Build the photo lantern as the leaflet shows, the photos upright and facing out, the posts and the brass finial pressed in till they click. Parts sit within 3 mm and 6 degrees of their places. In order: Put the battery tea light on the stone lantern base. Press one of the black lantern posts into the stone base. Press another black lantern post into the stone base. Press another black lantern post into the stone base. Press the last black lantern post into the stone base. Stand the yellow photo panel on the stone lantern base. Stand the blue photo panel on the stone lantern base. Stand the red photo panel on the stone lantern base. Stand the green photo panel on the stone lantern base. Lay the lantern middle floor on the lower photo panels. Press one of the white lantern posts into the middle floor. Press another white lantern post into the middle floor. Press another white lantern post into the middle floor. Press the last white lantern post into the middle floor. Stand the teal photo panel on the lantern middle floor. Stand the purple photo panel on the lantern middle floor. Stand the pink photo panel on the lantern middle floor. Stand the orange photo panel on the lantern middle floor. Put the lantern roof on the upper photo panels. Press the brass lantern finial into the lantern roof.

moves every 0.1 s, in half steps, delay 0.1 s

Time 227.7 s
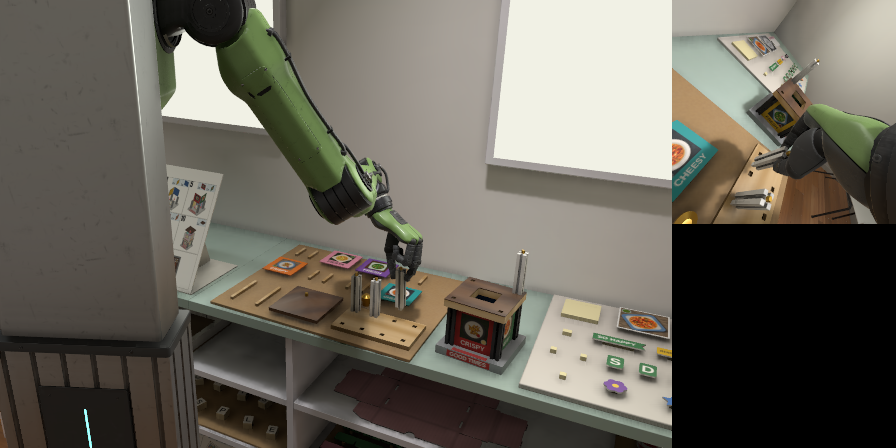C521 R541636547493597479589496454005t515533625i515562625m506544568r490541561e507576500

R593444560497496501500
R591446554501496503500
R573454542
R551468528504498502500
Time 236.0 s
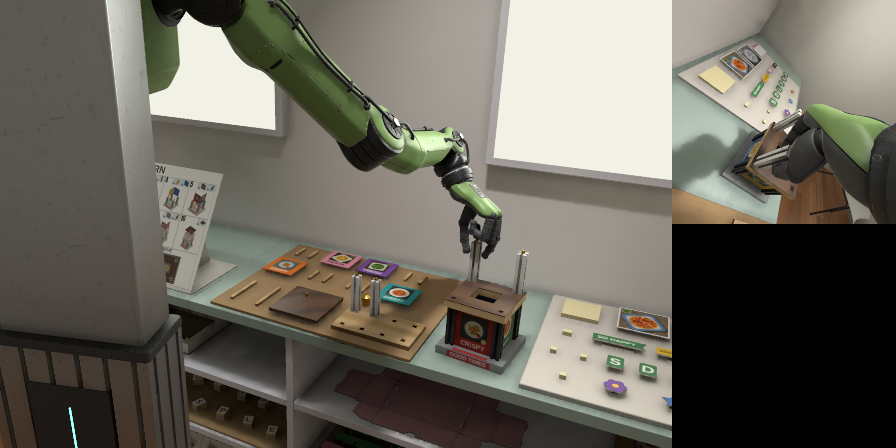C521 R576622540488598483583501444014t516526624i515568626m507544572r490540563e518557504

Rm500500502r500500502
R500496500r500500502
R500478500498500499500i500499499
R498460499494502498500i500500499m499500501
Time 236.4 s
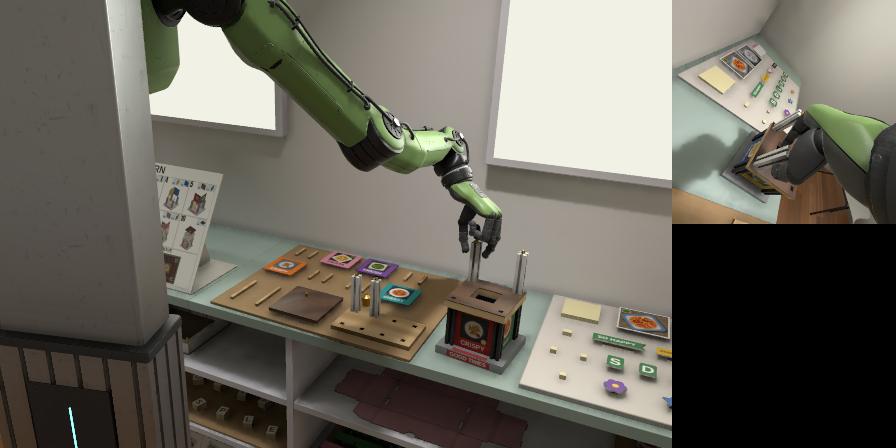C521 R576621541488598483583500444015t516526624i515568626m507544573r490540566e518557504

R490456492493504497500
R481468482493506497500t499499500m500500501
R457494467491510495500
R430518452491512495500
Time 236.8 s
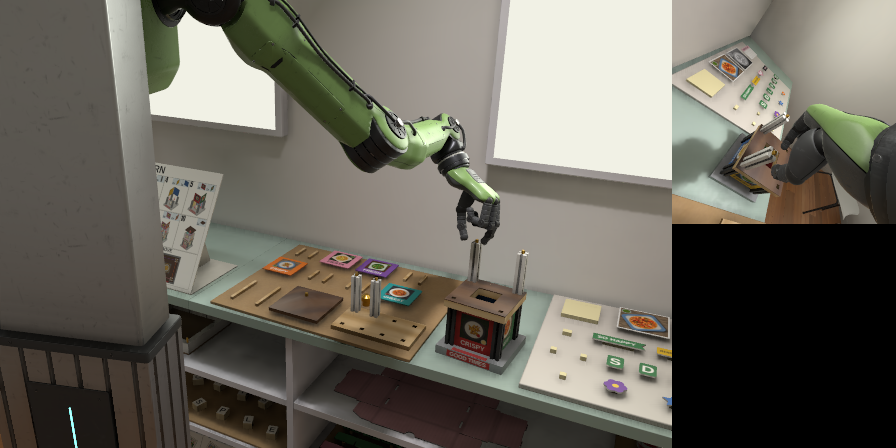C521 R571614537490597478580494440016t515525624i515568625m506544574r490540566e518558498

R410542449493510495500
R403556451499506497500
R402562454503504499500
R409560459506504500500
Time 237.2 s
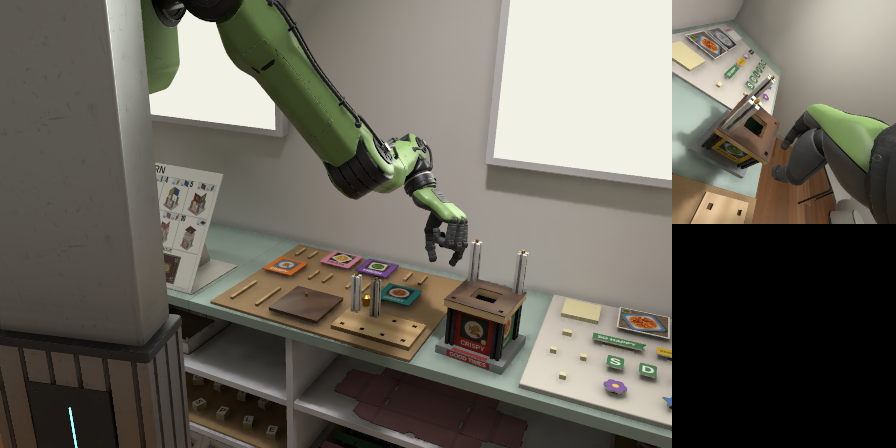C521 R552625526492597477577491437016t515525624i515568625m507544574r490540566e510566485

R427550468506504502500
R446536478506502502500
R472520489
R490508498
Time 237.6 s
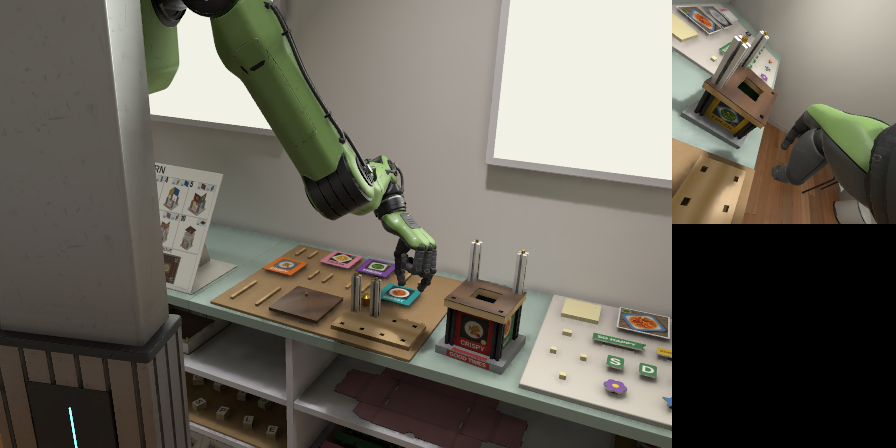C521 R540633520491598481576494435016t515525624i515568625m507544574r490540566e504570477

hold
hold
B500500501
B500500510
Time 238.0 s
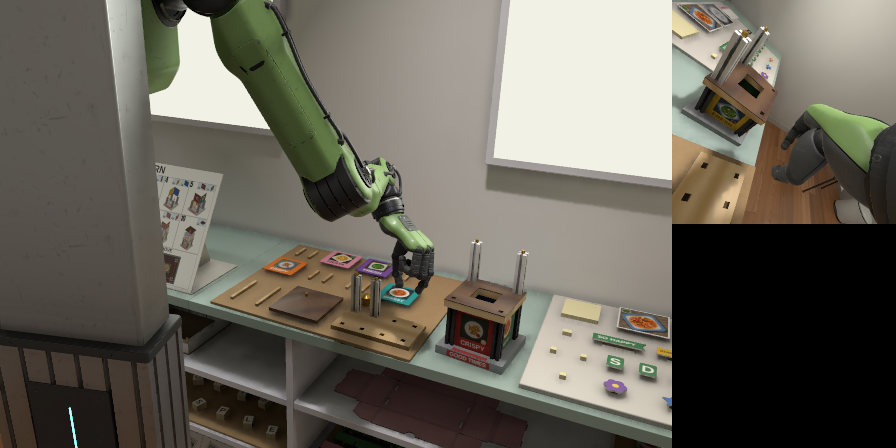C521 R540633521491598481576494435016t515525624i515568625m507544574r490540566e504570477

B500500527
B500500546
R498498504 B500500557
R498498504 B500500560
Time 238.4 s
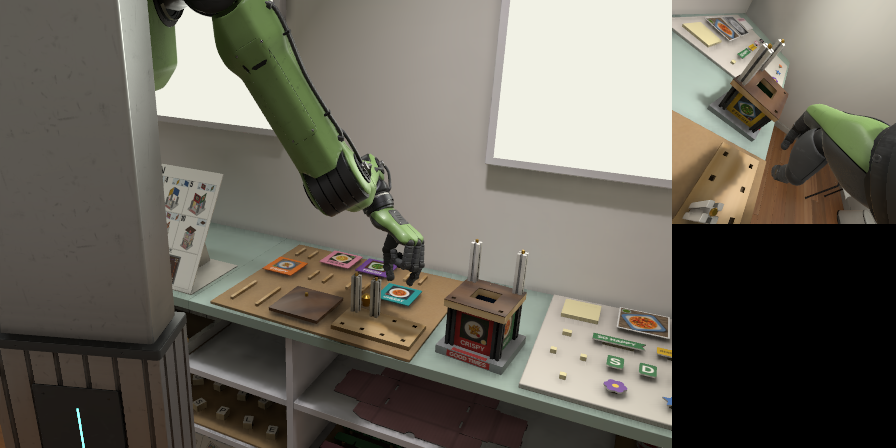C521 R534633535493598480583495444016t515525624i515568625m507544574r490540566e503570487

R499500502500500500500 B500500553
B500500539
B500500521
hold
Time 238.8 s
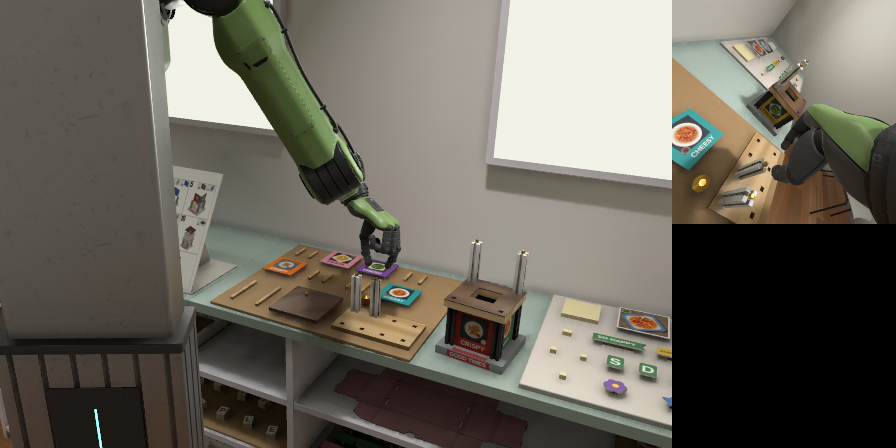C521 R526633549496598479589495455016t515525624i515568625m507544574r490540566e501570498

R502500497
hold
hold
hold
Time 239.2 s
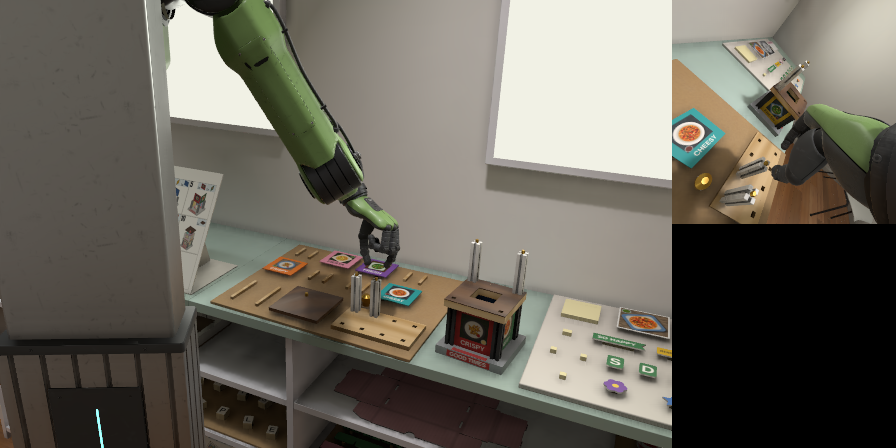C521 R526633548496598479589494455016t515525624i515568625m507544574r490540566e501570498

R497520501501502503500
R497540501502502504500
R498550499503502507500
R500550500
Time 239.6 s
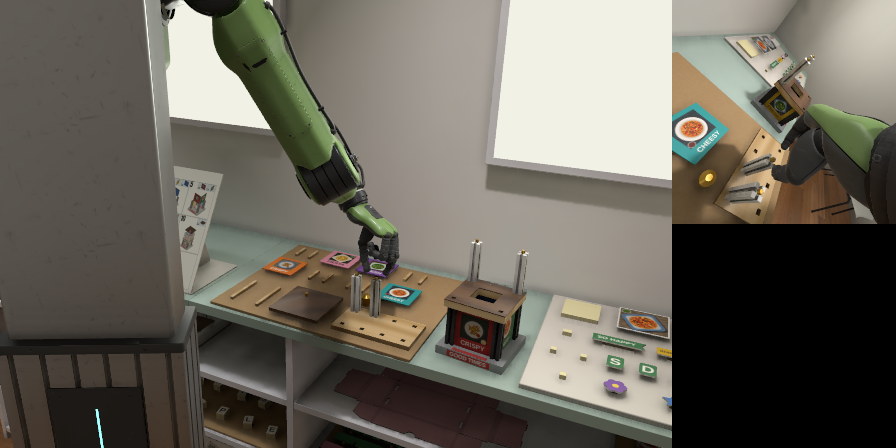C521 R526640548493598480588497453016t515525624i515568625m507544574r490540566e498571499

R500542500502502504500
R500530500502502504500
R500516500
R499504502
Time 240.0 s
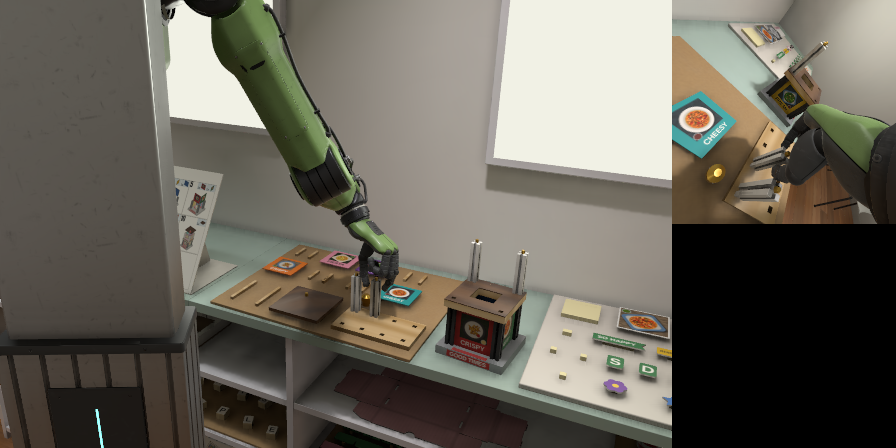C521 R526647548490598481588500452016t515525624i515568625m507544574r490540566e496572501

hold
Rt500504500i499498500
Rt500505500i499497500
Rt500505500i500497500
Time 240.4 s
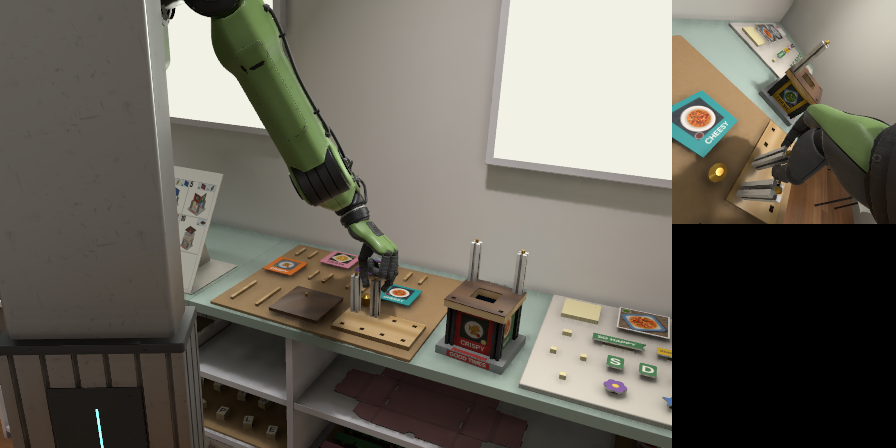C521 R525647549490598482588500453012t515528624i515567625m507544574r490540566e496572501

R501500498t500504500i500496500
Rt500504500i500496500
Rt500504500i500496500
Rt500504500i500496500
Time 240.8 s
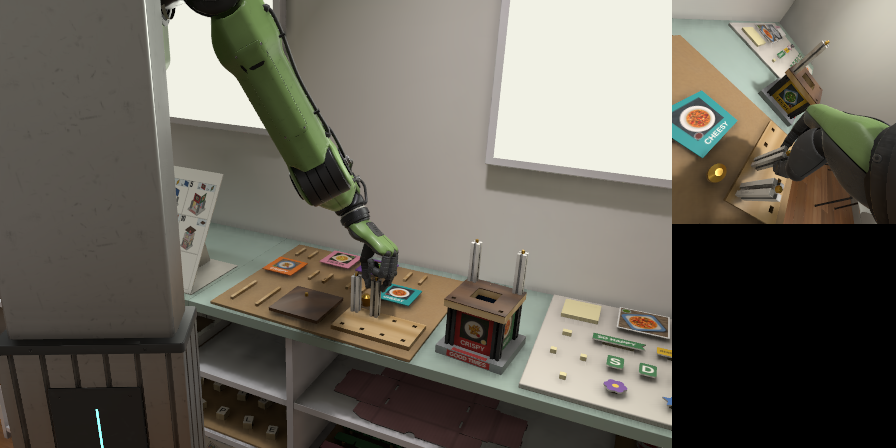C521 R526647549490598482588500453006t515532625i515563625m507544574r490540566e496572501

Rt500501499i500499499
Rt501504498i501496498m500500497r500500498
Ri501496499r500500497
Rt501505499m500500497
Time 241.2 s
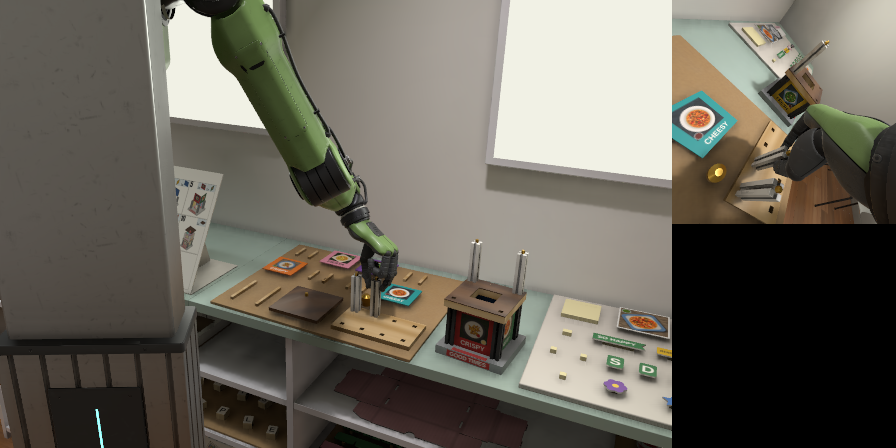C521 R526647549490598482588500453005t515533624i516563625m507544572r490540564e496572501

Rt500505499i500496499m500500497r500500497
Rm500500497r500500497
Rm500500497
hold
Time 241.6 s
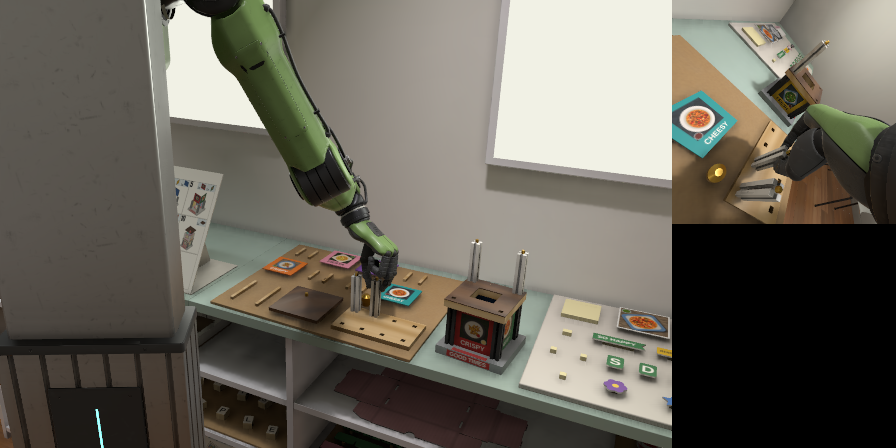C521 R526647548490598482588500453005t515533624i515563625m507544569r490540561e496572501

R500496500m500500498r500501499
R499482502499500497500
R499466504499498497500
R507450514498494496500
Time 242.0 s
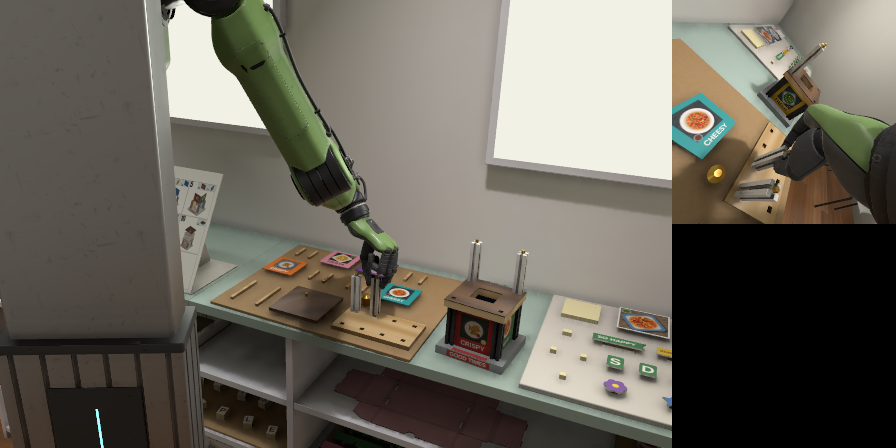C521 R526643549491598481588499453005t515533624i515563625m507544567r490541560e498572500

R516444526497490498500
R522448532498488499500
R521460529498490499500
R514476519
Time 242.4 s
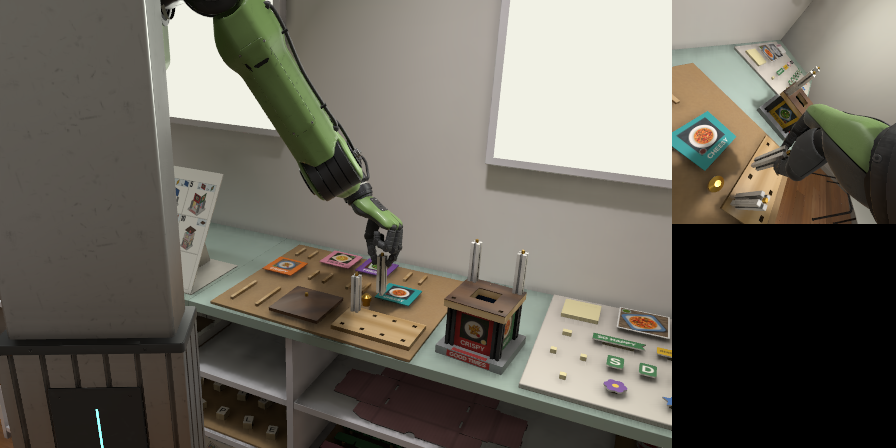C521 R530633555494598479592497460005t515533624i515563625m507544567r490541560e502569503

R505492506500498500500
hold
R498500499
hold
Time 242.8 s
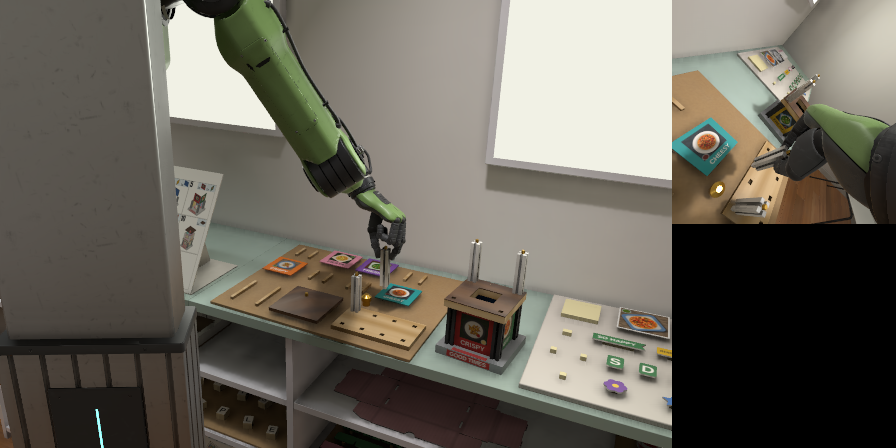C521 R530632556495598479592497461005t515533624i515563625m507544567r490541560e502569503

hold
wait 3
B500500497
B500500486
B500500470
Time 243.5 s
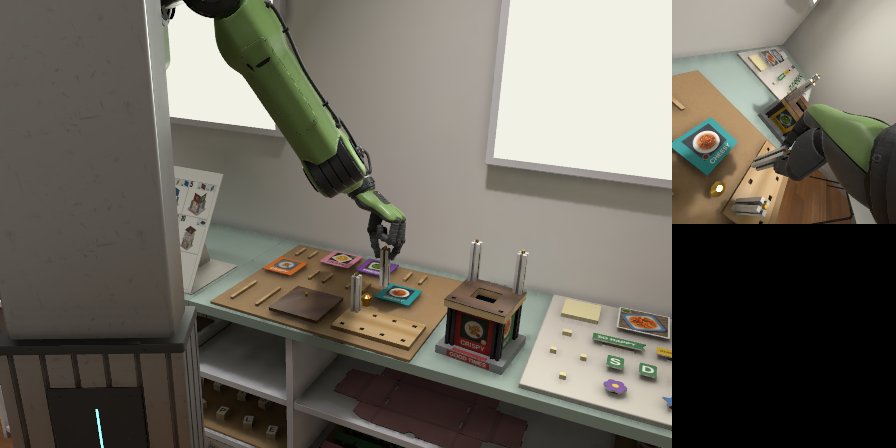C521 R530632555495598479592497461005t515533624i515563625m507544567r490541560e502569503

B500500454
B500500441
R501500498 B500500433
R501500498 B500500429
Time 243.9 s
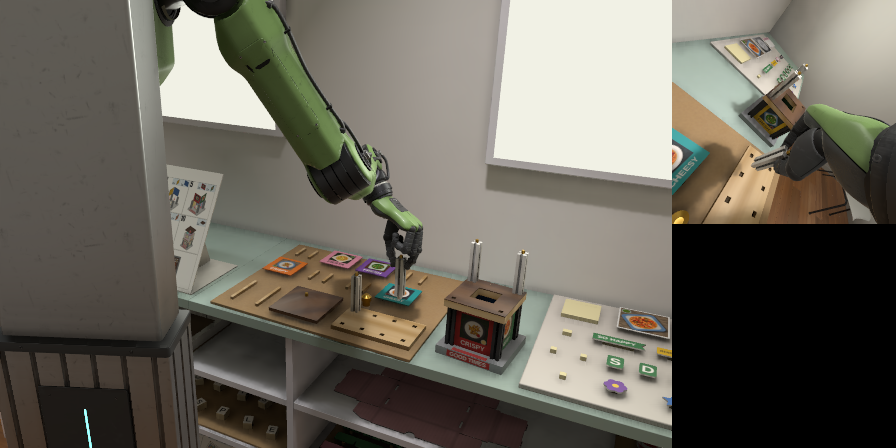C521 R541632537492598480585497447005t515533624i515563625m507544567r490541560e506569488

B500500429
B500500432
B500500439
B500500450
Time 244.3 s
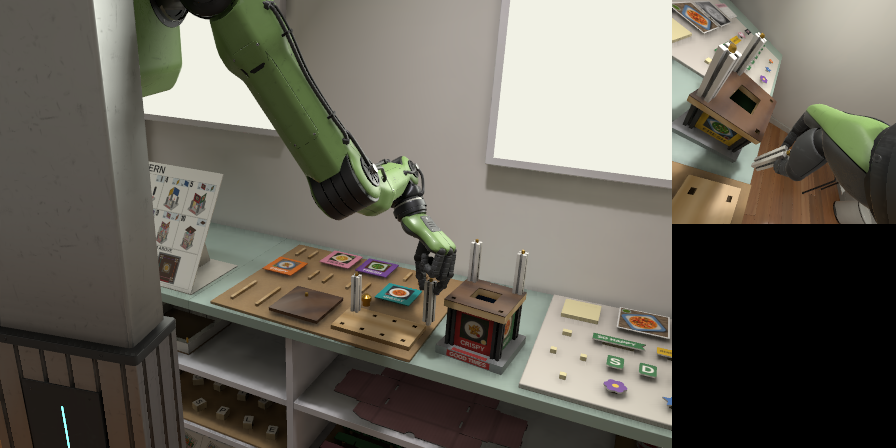C521 R551632510488598482572497431005t515533624i515563625m507544567r490541560e506569469

B500500463
B500500479
R498498502
R499498504
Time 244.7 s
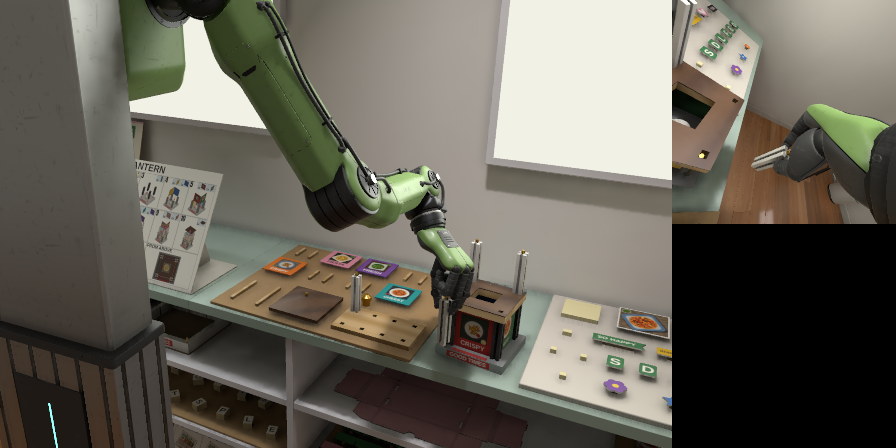C521 R554632497486598484565497424005t515533624i515563625m507544567r490541560e505569462

hold
R500500500
hold
hold
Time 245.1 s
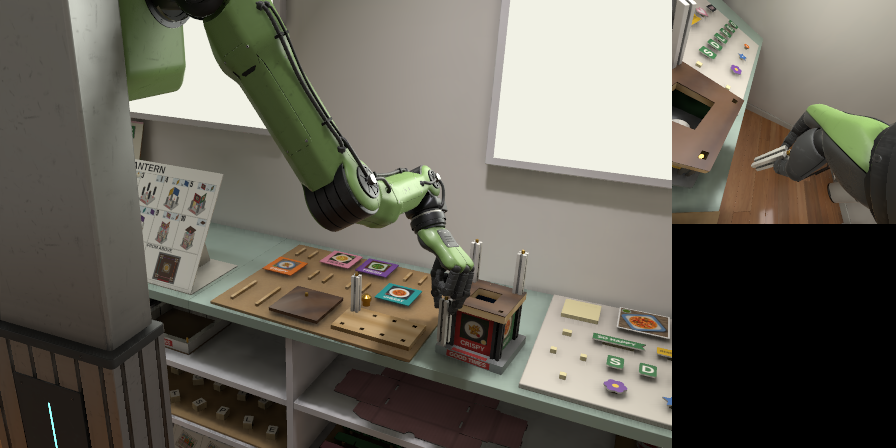C521 R554632498486598484566497425005t515533624i515563625m507544567r490541560e505569463

hold
R517484507498496500500
R538464514498490502500
R562444521496484501500
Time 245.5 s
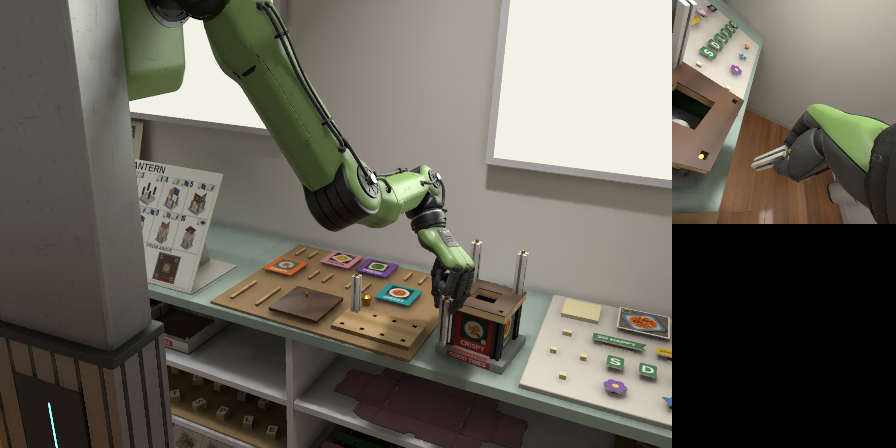C521 R556629499486598483567496426005t515533624i515563625m507544567r490541560e508567464

R577434526496480501500
R586432531498478502500
R584440531500478502500
R569462526502482500500
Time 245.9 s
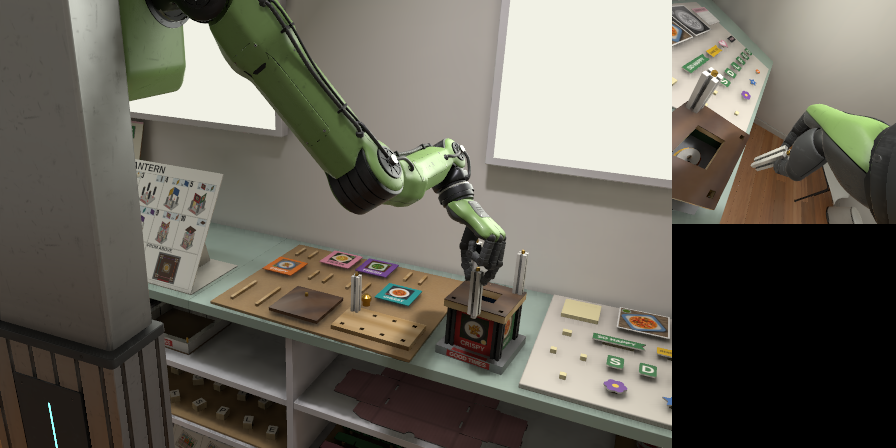C521 R573616504488597479577496437005t515533624i515563625m507544567r490541560e517561471

R550488518504486499500
R527514508506492499500
R510528501
R500524498
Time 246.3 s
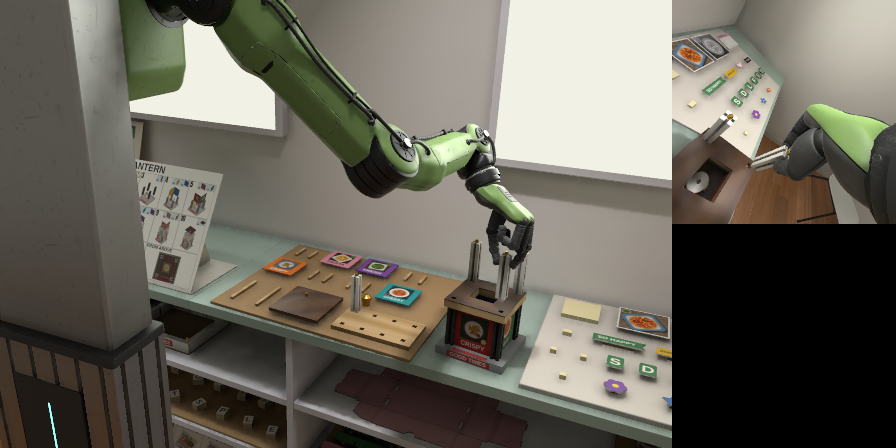C521 R582615508489597481582498443005t515533624i515563625m507544567r490541560e519559474

R498510500
R498502500500500500500
hold
hold
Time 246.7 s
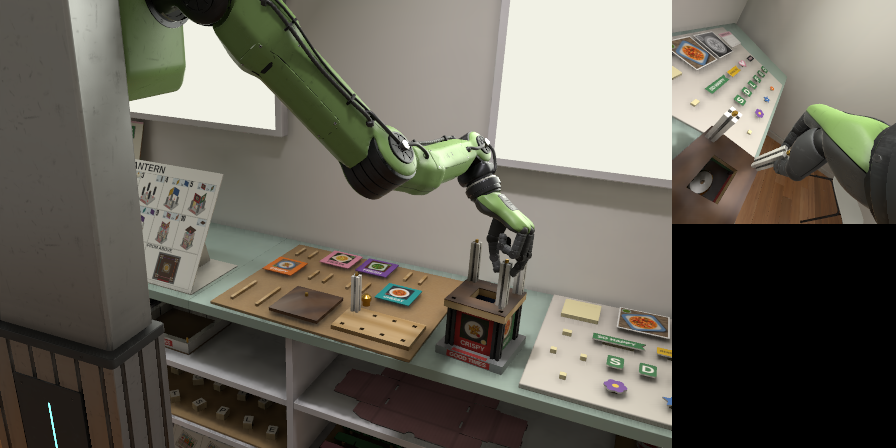C521 R582617507489598481582499443005t515533624i515563625m507544567r490541560e519559474

R498502498
R497506495500502498500
hold
R500502500500502500500
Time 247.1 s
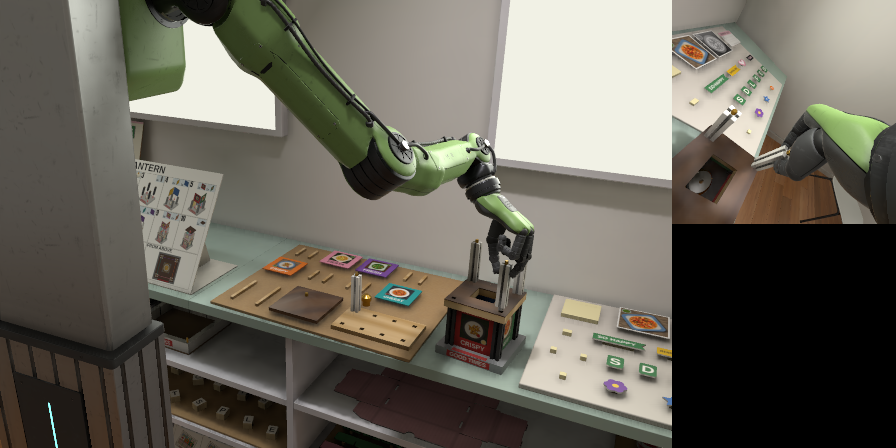C521 R582618507489598482582498443005t515533624i515563625m507544567r490541560e519560473

hold
hold
R500500500500502500500
R500500500
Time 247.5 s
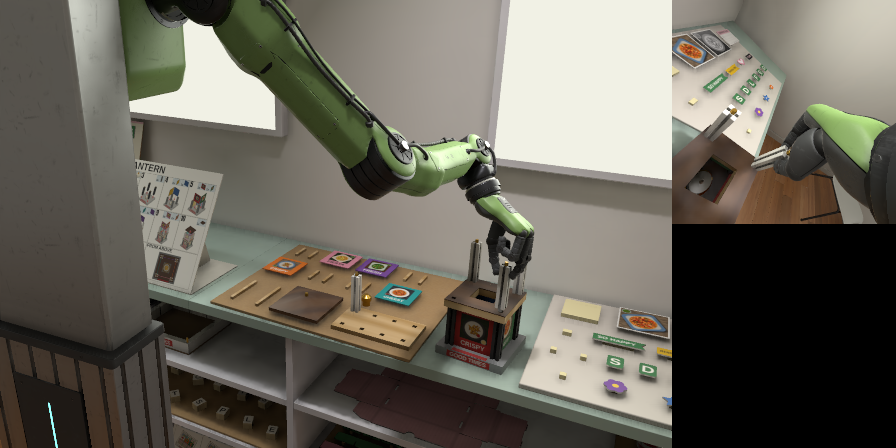C521 R582618507489598482582499442005t515533624i515563625m507544567r490541560e519560474

R500502500
R500504500
R500506500
R500506500502500500500
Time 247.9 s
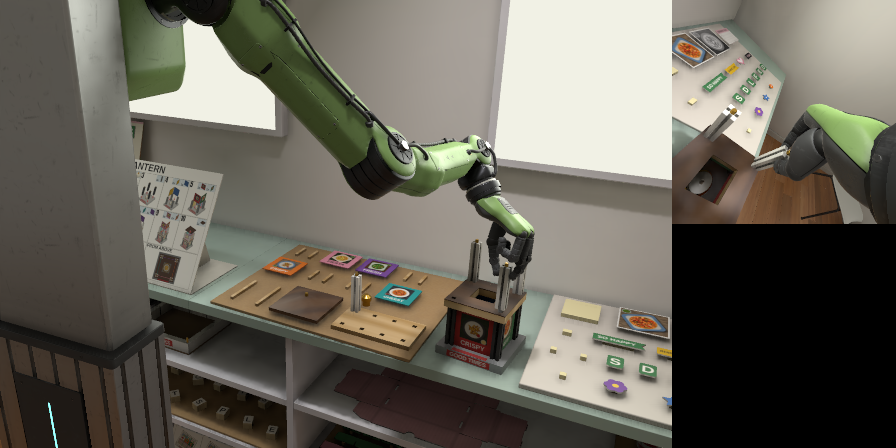C521 R582619507488598482581499442005t515533624i515563625m507544567r490541560e519560474

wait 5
R500498498500500500500
hold
hold
hold
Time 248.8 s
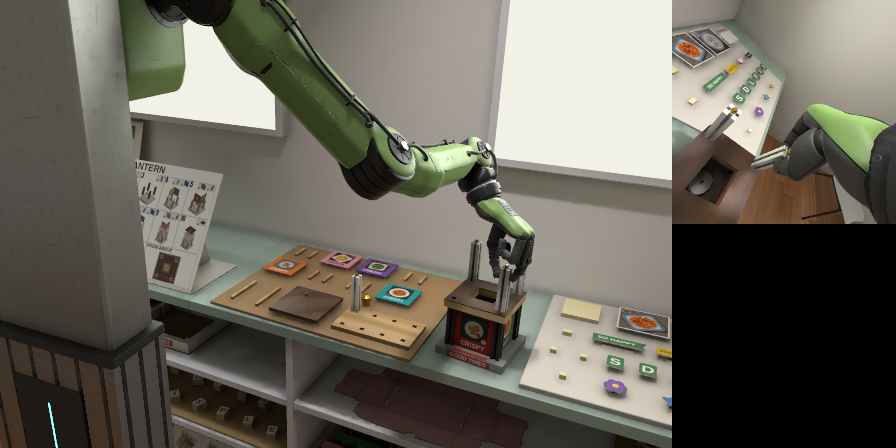C521 R582620507489598482581499442005t515533624i515563625m507544567r490541560e519560474

R500504500t501503499
R500508502m500500501
R498512502502500500500t501503500
R498514500i500497500r500500501
R499518496t500503500i500498500m500500501
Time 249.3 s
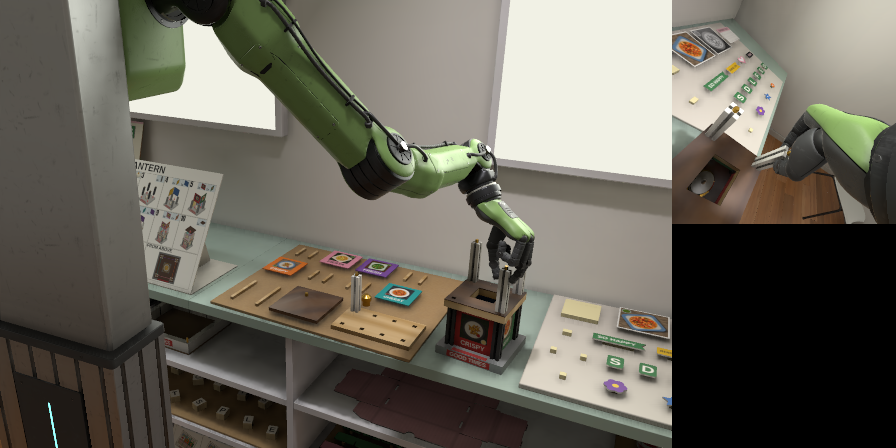C521 R582621507488598483581500442005t515533624i515562625m507544568r490541560e518560474

R497518495502500500500
R497518495t500502499m499500501r500500501
R495522493m499500503
R497522493
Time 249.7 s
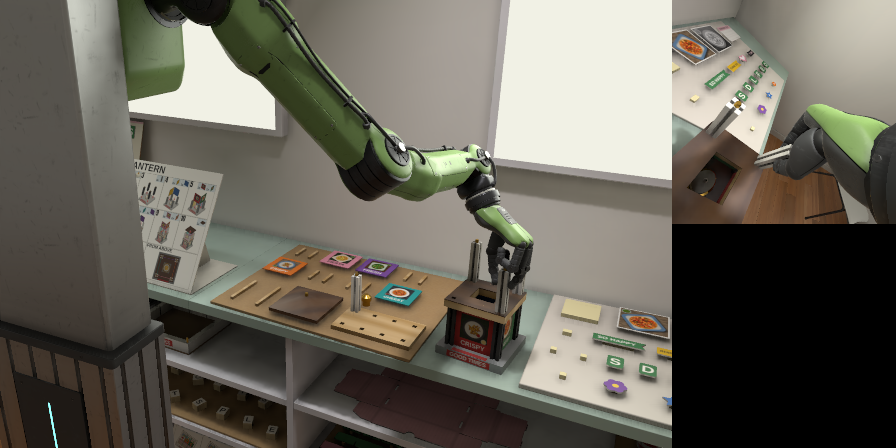C521 R582624506489598484581500442006t516532625i515562625m506544566r490541561e518561474

R499516496
R500506500
R501494504
R499488504
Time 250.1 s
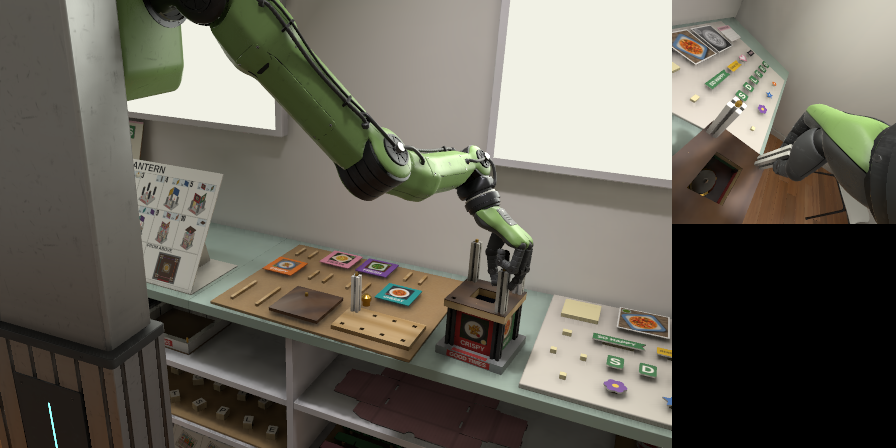C521 R582623507488598484581500442006t515532624i515562625m506544566r490541562e518561475

R499488504500500500500
hold
hold
hold
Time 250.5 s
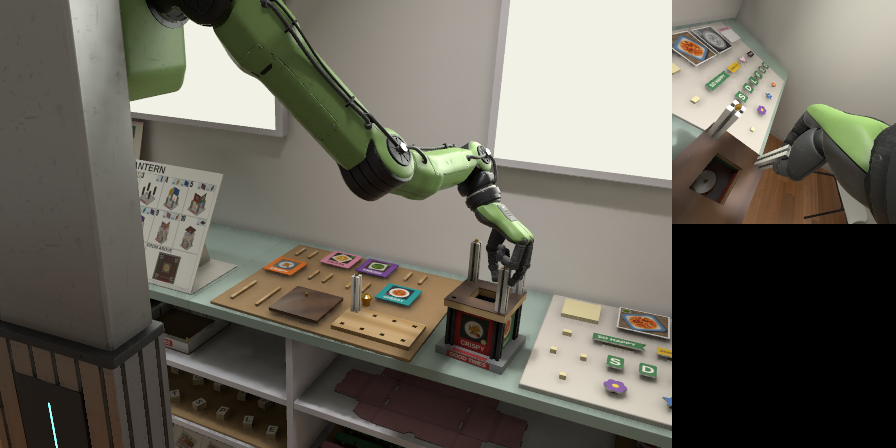C521 R582622507488598484581500442006t516532624i515563625m506544569r490541562e518560475

R500498500
hold
R500500498
R500504498t499502500
